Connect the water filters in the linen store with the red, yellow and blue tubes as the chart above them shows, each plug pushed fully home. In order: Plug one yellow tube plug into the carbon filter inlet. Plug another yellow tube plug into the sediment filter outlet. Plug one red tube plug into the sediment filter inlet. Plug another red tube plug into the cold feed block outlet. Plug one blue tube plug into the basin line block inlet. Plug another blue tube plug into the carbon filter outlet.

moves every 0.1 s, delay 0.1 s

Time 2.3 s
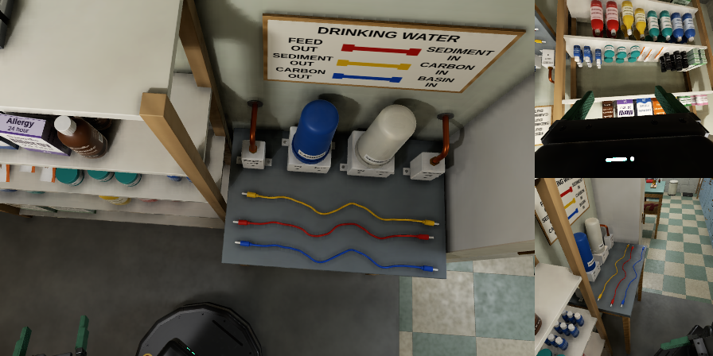C577 R386736224484556581402499481110e483699153

hold
B502497501
B506490503
B513481507
B520471510
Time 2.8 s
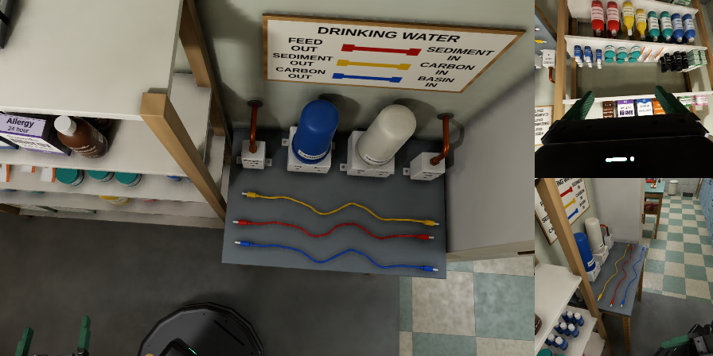C577 R388736223484556581402500480110e485699153

B525463513
B529456515
B533451517
B536448519
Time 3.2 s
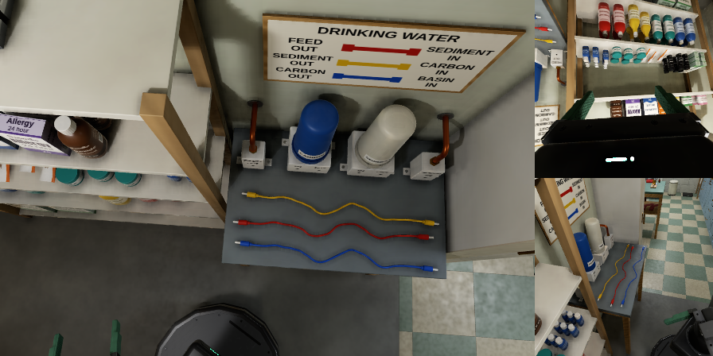C577 R406736221480556581403500476110e503699154

B537446519
B536446519
B535448518
B532452517
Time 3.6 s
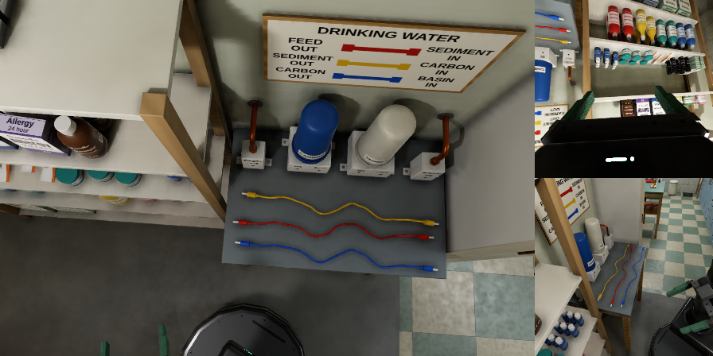C577 R430736218476556579404499471110e531699157

B528458515
B524465512
B518473509
B512482507
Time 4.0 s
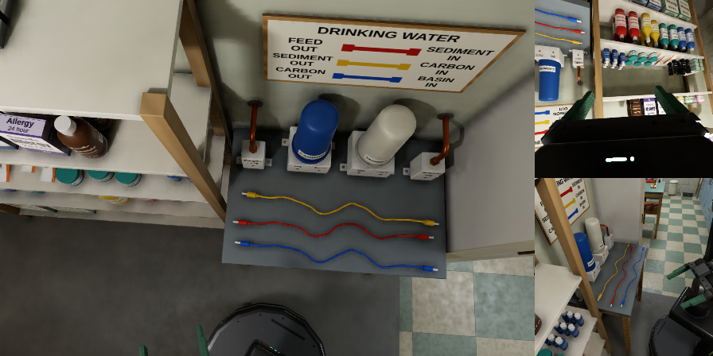C577 R449736217472556578406499467110e553699160

B506492503
hold
hold
hold
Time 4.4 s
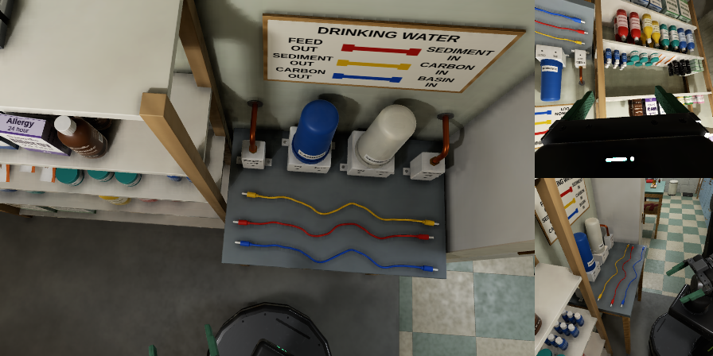C577 R451736217472556578406500466110e558699162

hold
hold
R500502500
R500506500e500506500
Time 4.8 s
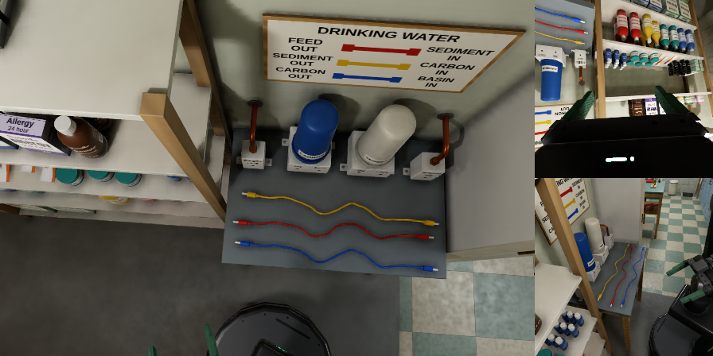C577 R452736217472556578406499466110e558699162

R500511501e500512500
R500516501e500517499
R500520500e500519500
R500524500e500520500
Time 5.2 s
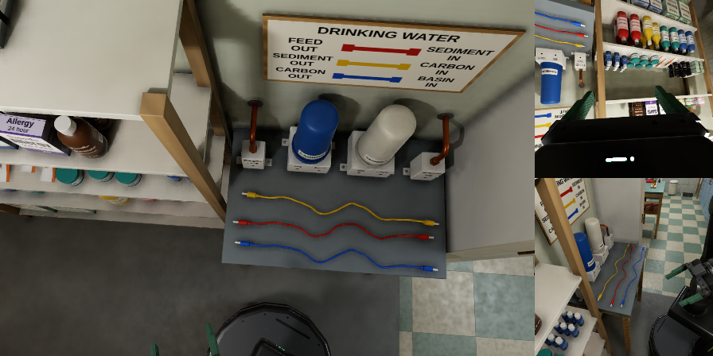C577 R452742217472556578406500466110e558704161

R500525501e500520500
R500522501e500520500
R500520500e500520500
R500520500e500520500
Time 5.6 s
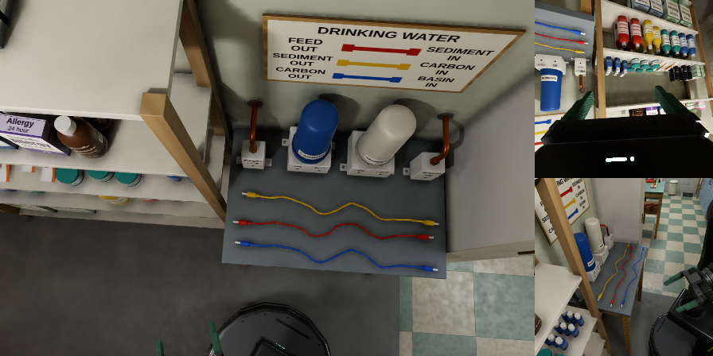C577 R452753217472556578406500466110e558715161

R500521500e500520500
R500520500e500520500
R500518500e500520500
R500519501e500520500
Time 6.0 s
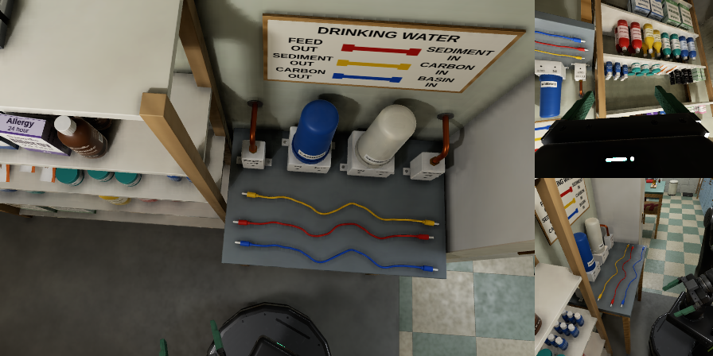C577 R452761217472556578406500466110e558721162

R500520501e500520500
R500519500e500520500
R500520500e500520500
R500520500e500520500
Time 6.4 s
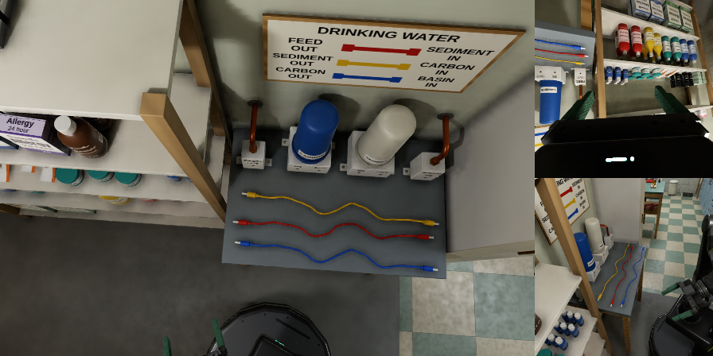C577 R452771217472556578406500466110e558732161

R500520500e500520500
R500520500e500520500
R500520501e500520500
R500520501e500520499
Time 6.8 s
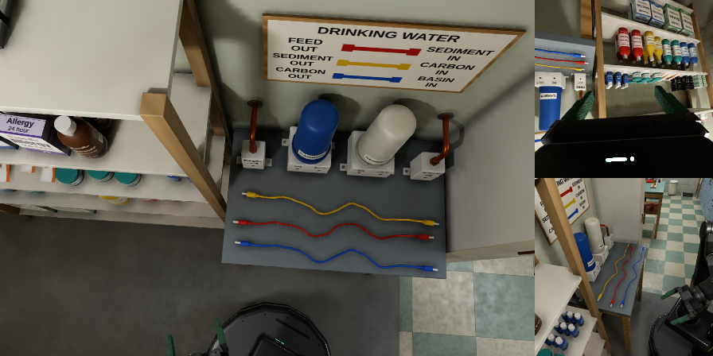C577 R452779217472556578406500466110e558739162

R500520500e500520500
R500519500e500520500
R500519500e500520500
R500519500e500520500
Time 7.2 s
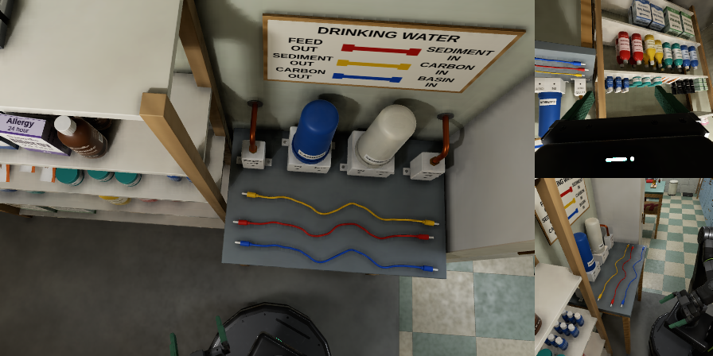C577 R452787217472556578406500466110e558747162

R500517500e501521500
R500512501e501519500
R500507501e500512500
Re500503500
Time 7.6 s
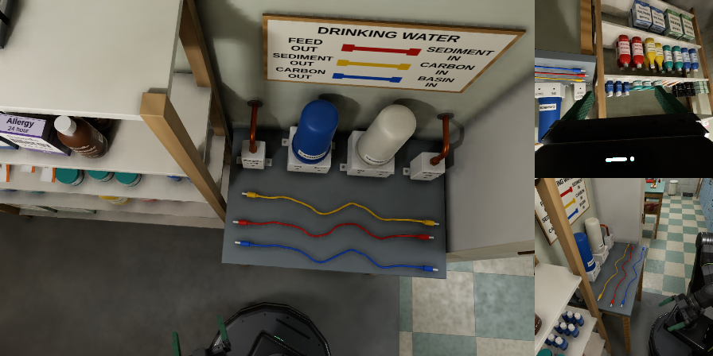C577 R452794217472556578406499466110e558756162

hold
hold
hold
hold
R503501507498501505460
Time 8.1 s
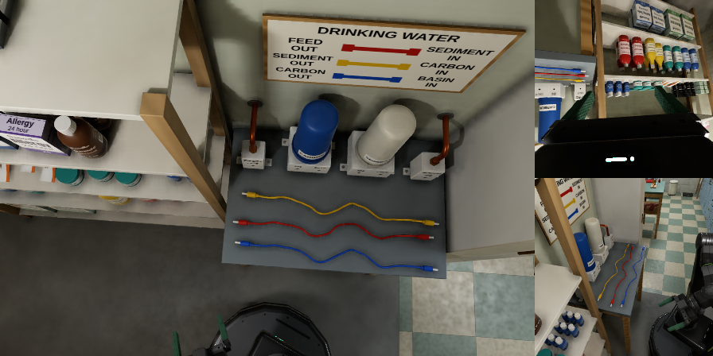C577 R452794217472556578406500466110e558757161

R506503514495503511460
R509504522492505517460
R510505529490507521460
R512506532488508523460
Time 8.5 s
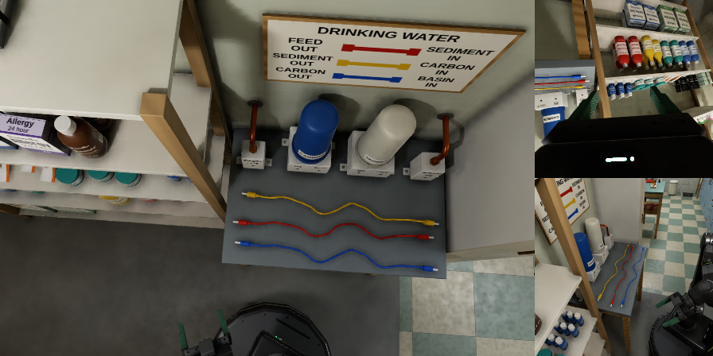C577 R454795224465557574406479472072e559759146

R513505533486508523464
R513504533485508523500
R513505534485508522500
R513505534484508521500
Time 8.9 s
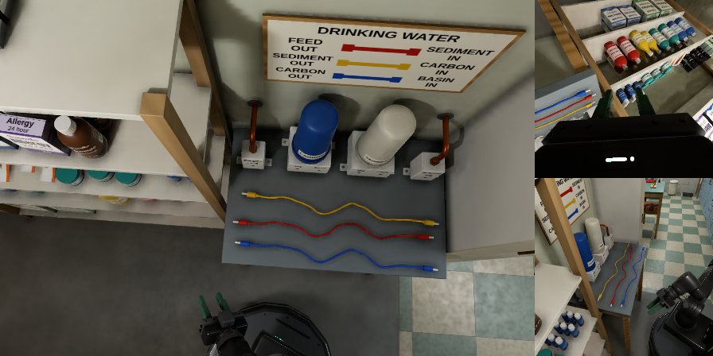C577 R459797237455558568415448489034e548757131

R513505534483509521500
R513504534482509520500
R513504534481508519500
R512504533480508518500
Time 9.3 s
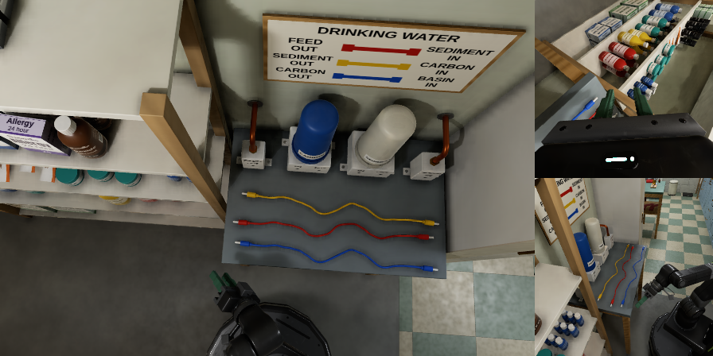C577 R465799251445558559436424515034e524751129

R512504533479508518500
R513505533479508517500
R514506533479509515500
R514506532478509514500
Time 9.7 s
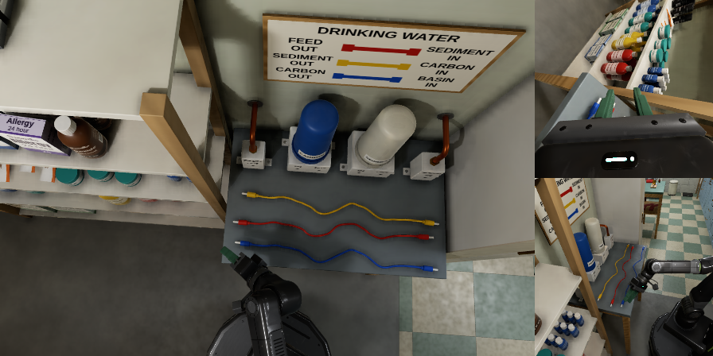C577 R471801268434559547464421549034e508745151

R513505532477508513500
R513506532476508512500
R513507532476509512500
R514507532476509511500
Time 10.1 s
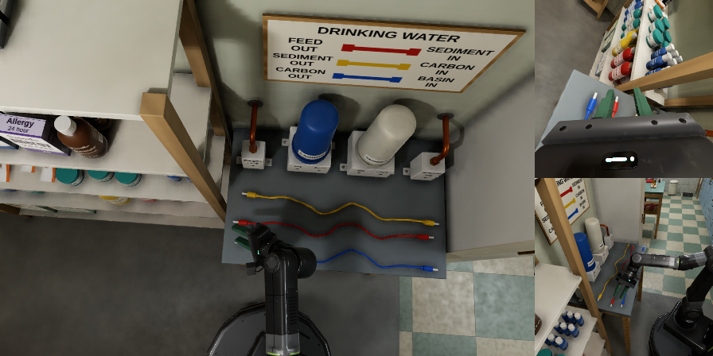C577 R476803280429560536484436575034e507744168

R514507531476509509500
R514508531476509508500
R513508531475509507500
R513509530476509506500
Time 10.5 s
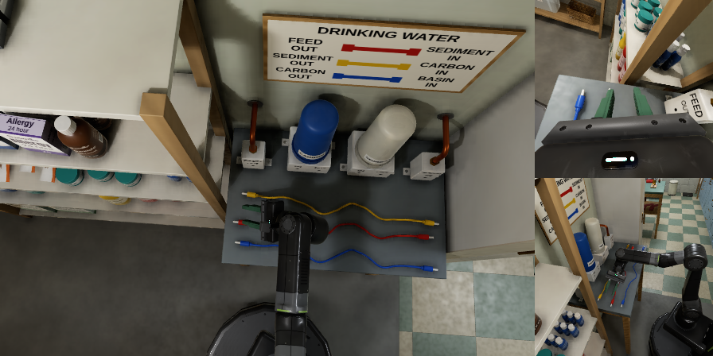C577 R483807296424561522505471596034e510750196

R513509528478508504500
R511507523485505503500
R507505517493503502500
R504502509
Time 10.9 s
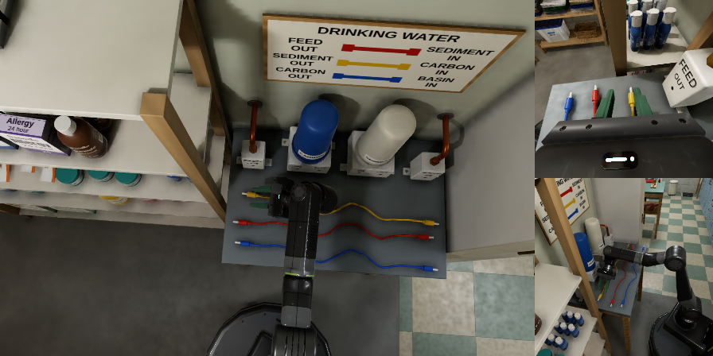C577 R487811308422562512515500599034e513756211

hold
hold
hold
hold
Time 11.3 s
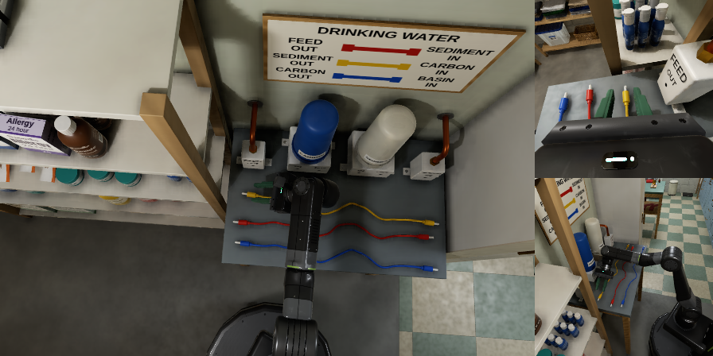C577 R488812309422561513516500599034e513757212

hold
R500498498
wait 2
R500499499
hold
R499500499
R498506500
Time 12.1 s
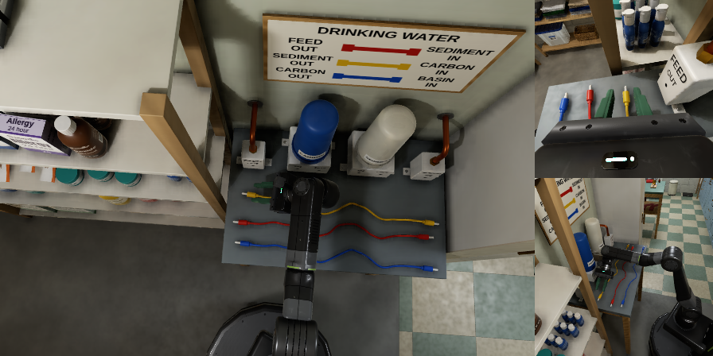C577 R488811309422561513516500599034e513757211

R496514501
R494520501
R493522501
R494519501
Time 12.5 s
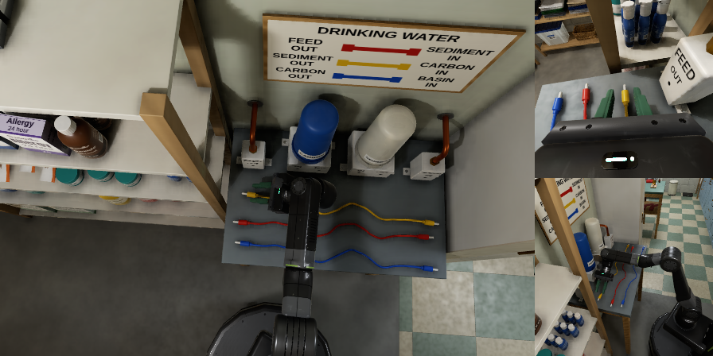C577 R486817310422561513516500599034e513757213

R496514500
R498506499500500499500
hold
hold
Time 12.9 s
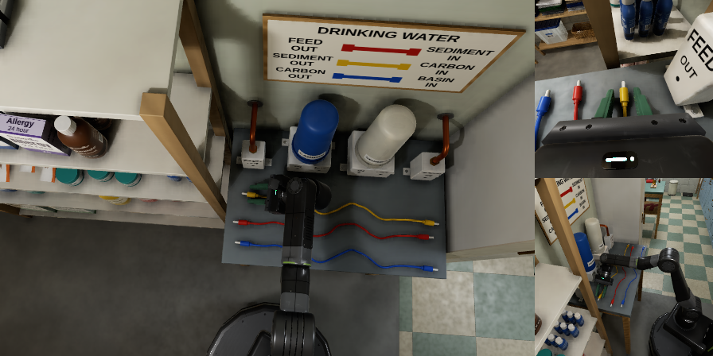C577 R484823310422562512516500599034e512758215

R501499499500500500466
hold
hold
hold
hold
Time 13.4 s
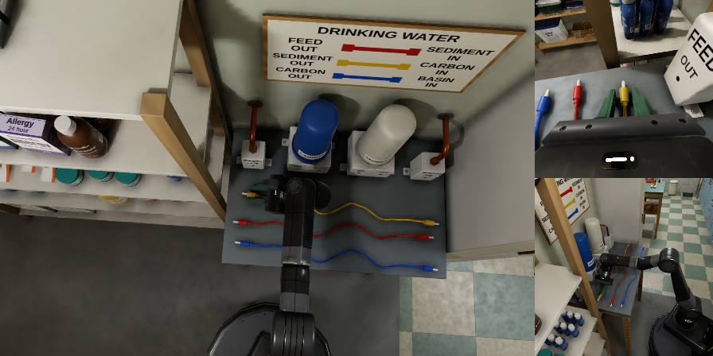C577 R485823310422562512516500599017e512758215

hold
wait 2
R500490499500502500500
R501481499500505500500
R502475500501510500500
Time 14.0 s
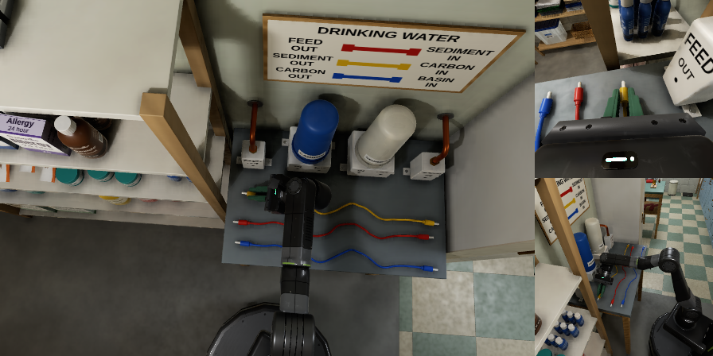C577 R485821310423562514518500598014e512758214

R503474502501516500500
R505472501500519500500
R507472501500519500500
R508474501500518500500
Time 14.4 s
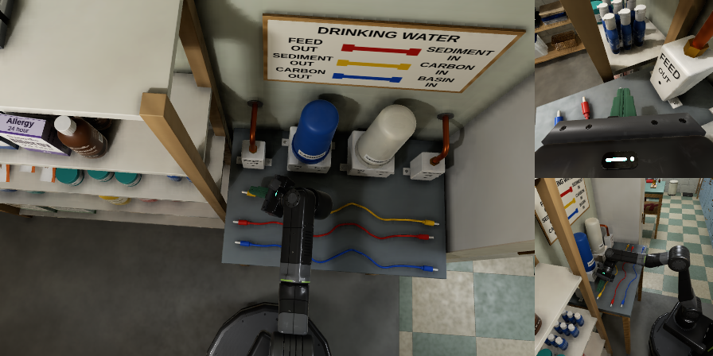C577 R486809311428562532541500591000e511753204

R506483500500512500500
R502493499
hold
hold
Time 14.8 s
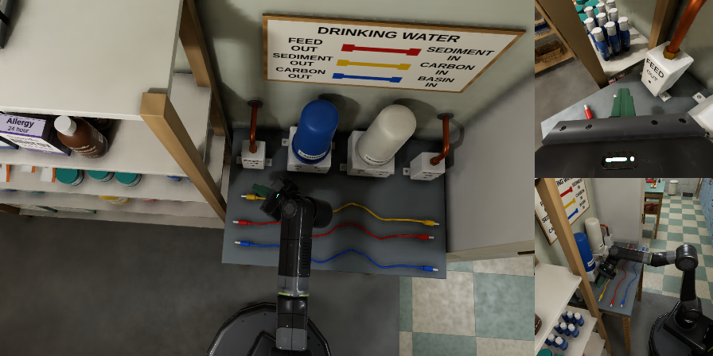C577 R488804312433562541553500585000e510750196

R500499499500500500534
R501499498500497500500
R501500496500493500500
R501503495500490500500
R500506495501487500500
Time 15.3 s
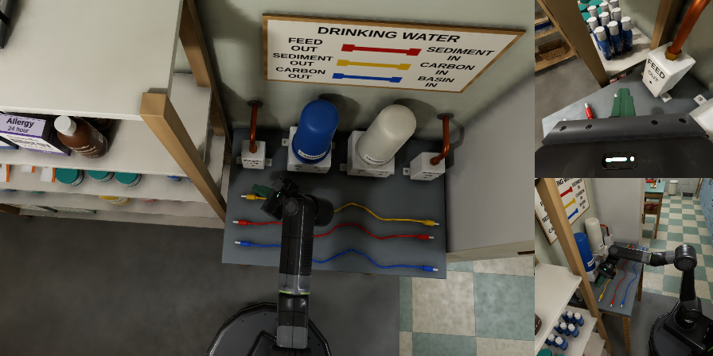C577 R488804311431562537547500588014e511751199

R500508495501484500500
R499509495500483500500
R499508495500484501500
R499507495500486501500
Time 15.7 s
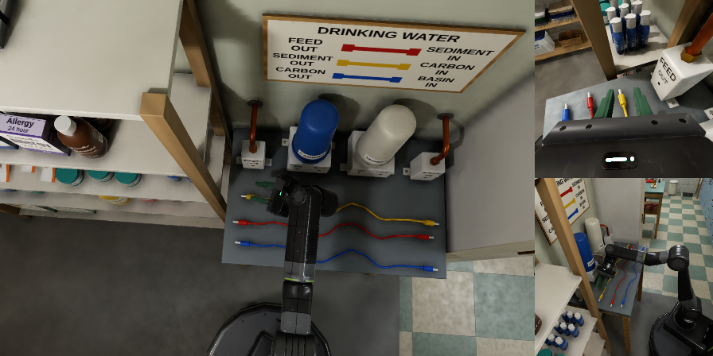C577 R488807309425562522528500596034e512754206

R499506496500490500500
R499505497500493500500
R499503498
hold
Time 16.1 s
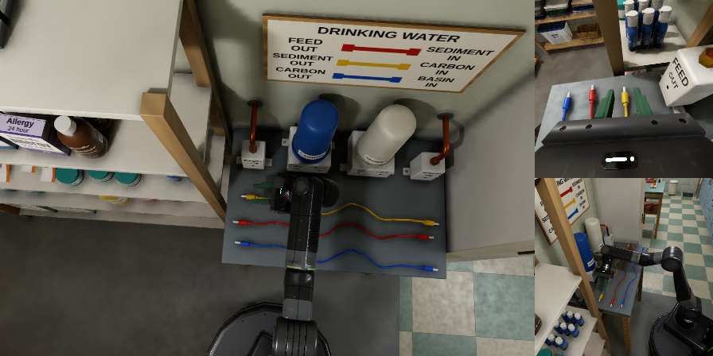C577 R488810308422562510512500599034e513757212

hold
hold
R498507499
R496515499
R494521500
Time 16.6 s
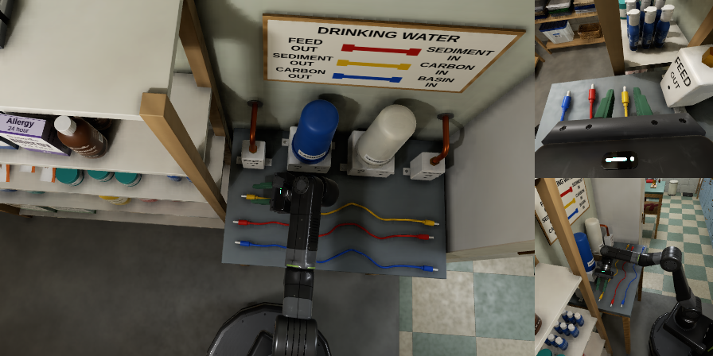C577 R487813308422561509512500599034e513757213

R493523500
R494520499
R496513499
R498506499
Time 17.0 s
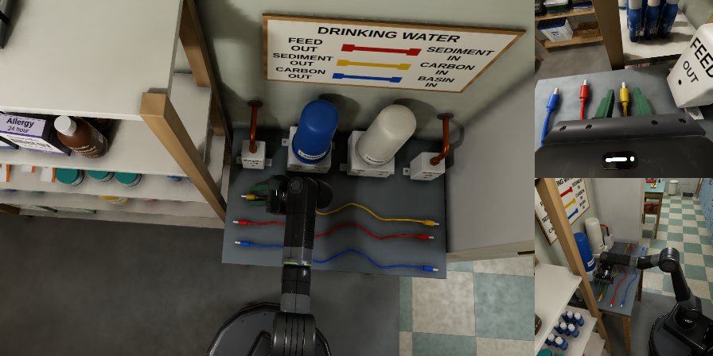C577 R484822308422561509512500599034e512758215

hold
hold
R501499499500499499466
hold
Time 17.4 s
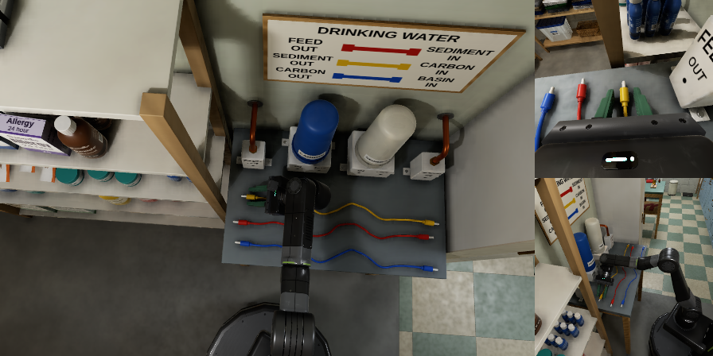C577 R484824308422562509512500599034e512758215

R500499499500500500500
hold
hold
hold
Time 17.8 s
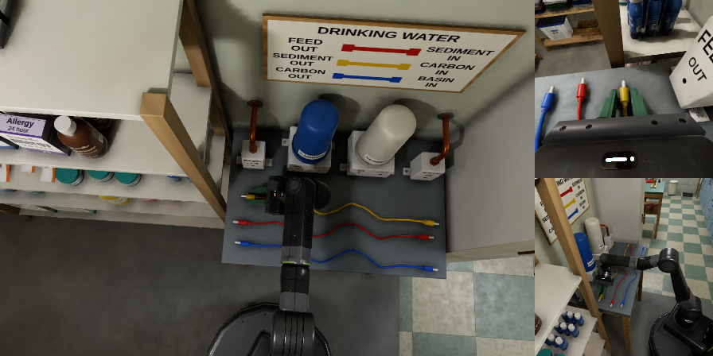C577 R484823309422562509511500599015e512758215

hold
hold
R501491499500502500500
R501482500500505500500
R502476501501510500500
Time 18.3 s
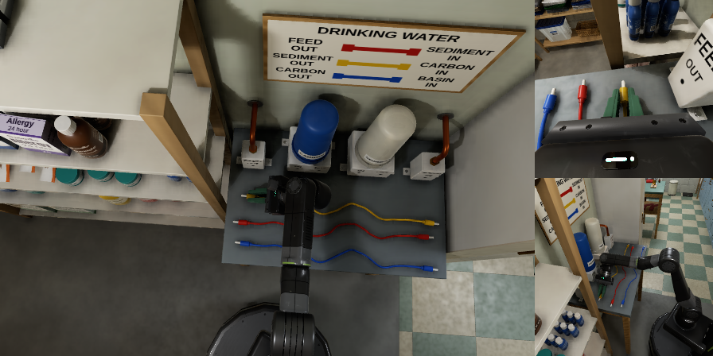C577 R484821309422562510513500599014e512758215

R502475502501514500500
R504474501500517500500
R506474501500518500500
R507475501500518500500
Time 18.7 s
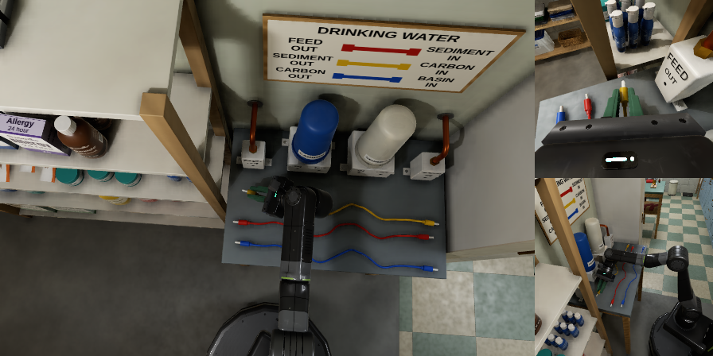C577 R486809310427562530538500593014e511752202

R508475501500518500500
R510476501501518500500
R513477500501518500500
R516479499500518500500
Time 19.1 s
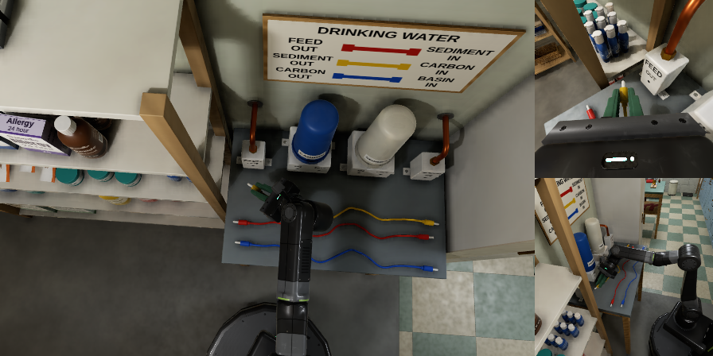C577 R490800311436561546558500581014e510749194

R518481499500518500500
R522485499500518500500
R525491498500518500500
R527499499500518500500
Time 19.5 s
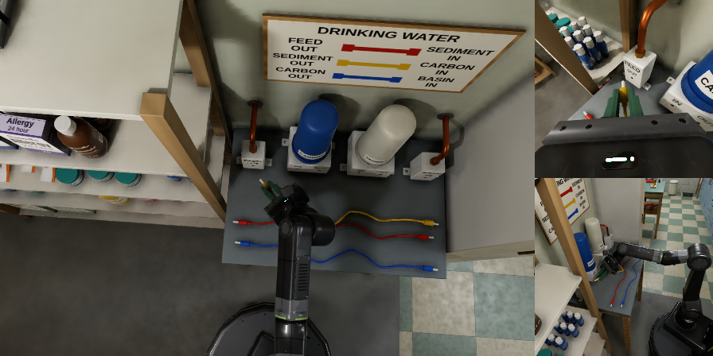C577 R498793310451562561578500562014e509747184

R526505499500518499500
R524512500500518499500
R521516500500518500500
R519519501500518500500
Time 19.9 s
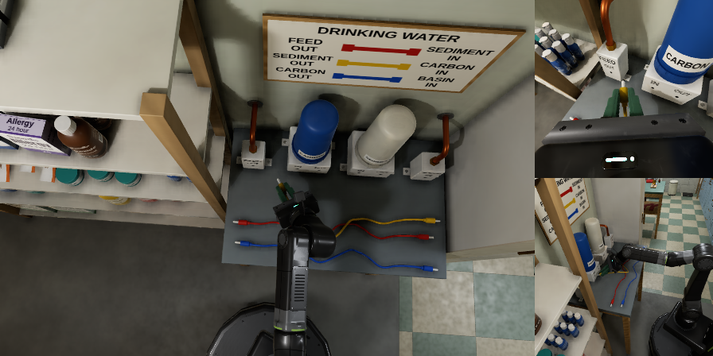C577 R510798311471562573593500536014e508745177

R517520502500518499500
R515522502500518499500
R513523502500518500500
R511522502500518500500
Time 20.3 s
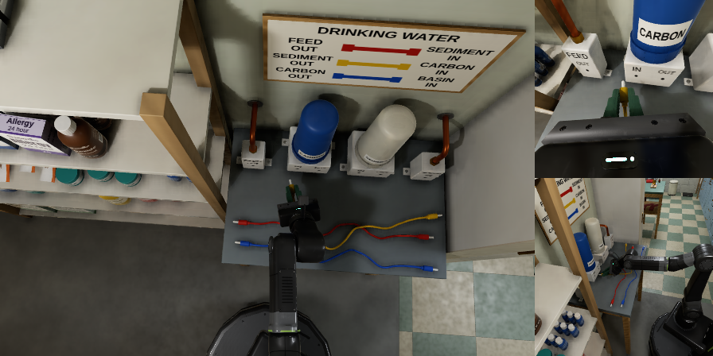C577 R516806312490562578599500513014e507745177

R509521502500516500500
R506518501501511500500
R504514501501505500500
R502508500500502500500
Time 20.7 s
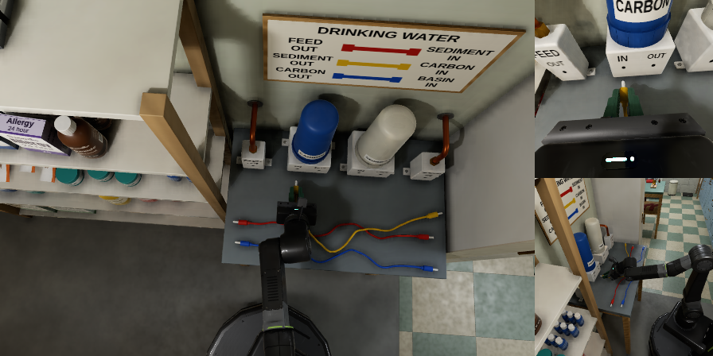C577 R520815313505562579600500494014e506746181

hold
hold
hold
R501499507
R502498515
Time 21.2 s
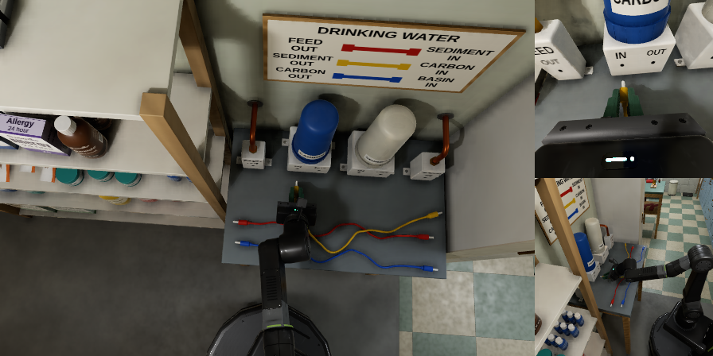C577 R520816313506562578600500493014e506746182

R502498520
R501498520500501500500
R501499517
R501499513
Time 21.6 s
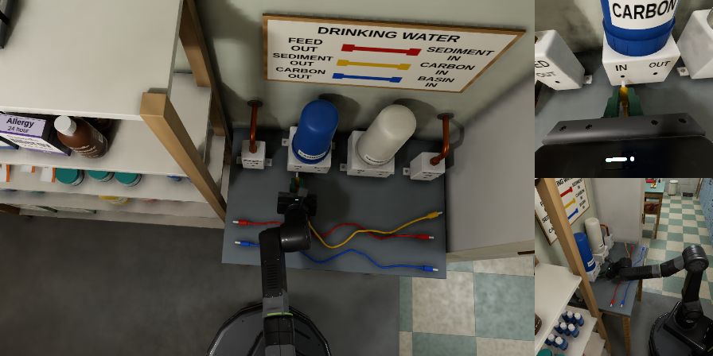C577 R520816322506562578600500492014e506748191

R502499510
R501499511
R501499512
R501499511
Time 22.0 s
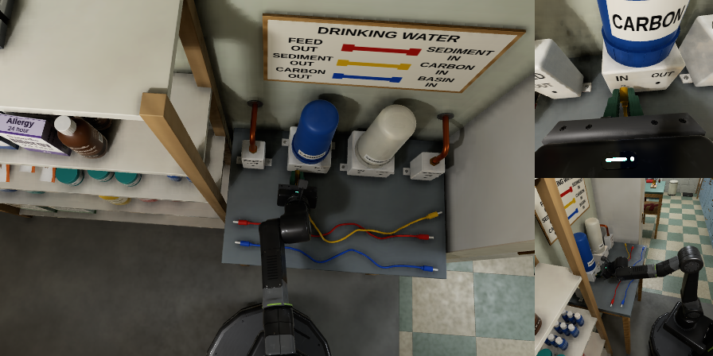C577 R521816325506562578600500492014e506749194

R501499510
R501499506
R501499502
R500499497
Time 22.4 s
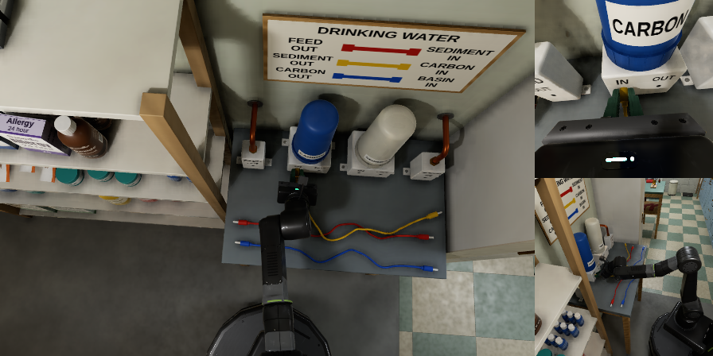C577 R521815327506563577600500492014e506749195

R500499496
hold
hold
R500499497500500500520
hold
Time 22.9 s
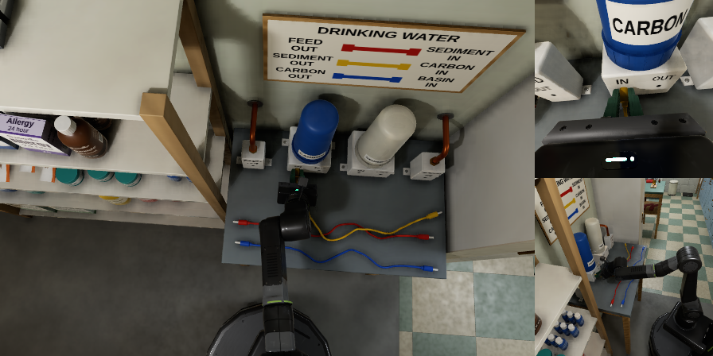C577 R521816327506562578600500492014e506749194

hold
hold
hold
hold
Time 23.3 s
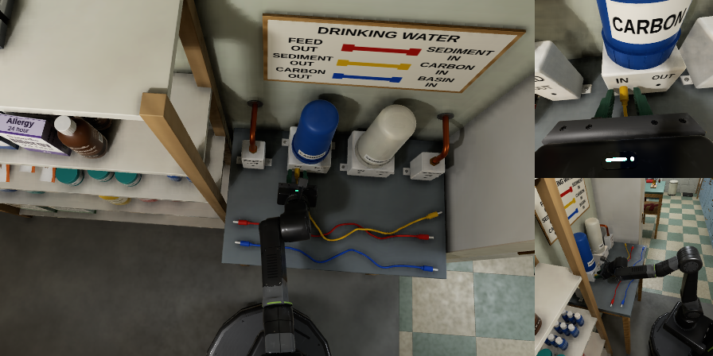C577 R521816326506562578600500492034e506749194

R502495497
R505487492500502500500
R515481487500506500500
R529479482500511500500
R541481480500514500500
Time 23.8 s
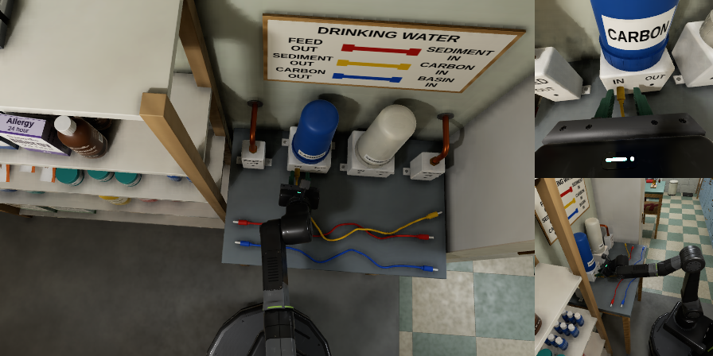C577 R525810322511562578599500486034e507748188

R548485480501516500500
R551490482501517500500
R551493483500517500500
R551495484500517500500
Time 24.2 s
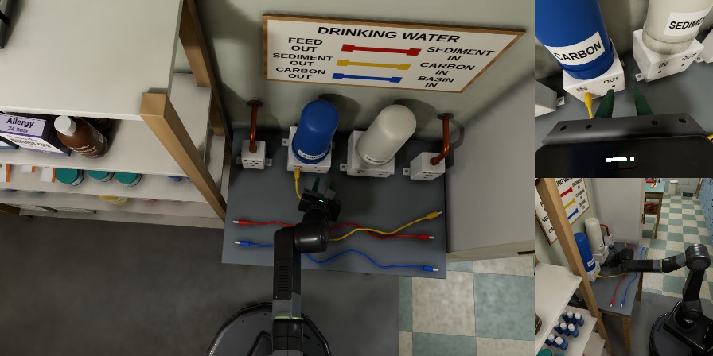C577 R543805315527562574594500466034e508747185

R552496484500517499500
R552498484500517499500
R552499484501517499500
R552500484501517499500
